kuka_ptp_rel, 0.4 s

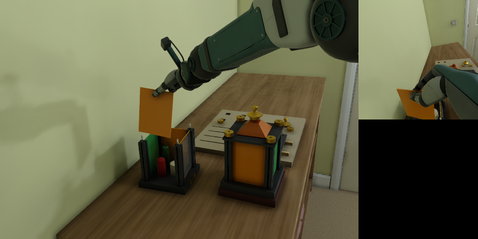R joints 76 55 59 7 73, 303 -806 1082, 70 -43 -56, -58 -81 -10, 0, tips 17 38 124, 18 51 125, 6 45 63. Torso joints 662. Base. Camera 388 37 1353, -15 -91 -38, -98 18 -6

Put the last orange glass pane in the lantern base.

PTP_REL {A1 0.90, A2 0.18, A3 -0.29, A4 -0.05, A5 -0.35}
GRIP(0.3)
